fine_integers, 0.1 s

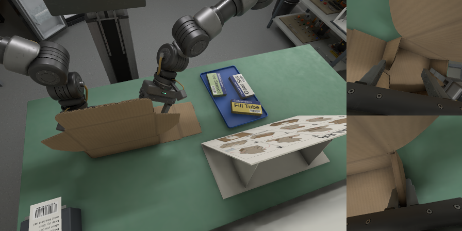R 578 -114 28, 41 -1 -91, 0 -100 2, 9. L 567 97 83, 43 -47 -77, -1 -85 52, 81. Base. Camera 872 77 629, -47 16 -87, 25 97 4
57812,-11357,2772,30571,72,6547,902,56702,9697,8291,25380,1534,5792,8091,0,0,0

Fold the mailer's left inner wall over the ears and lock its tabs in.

57905,-11389,2147,30363,87,6657,640,57300,9342,6371,27081,1056,6149,7591,0,0,-5
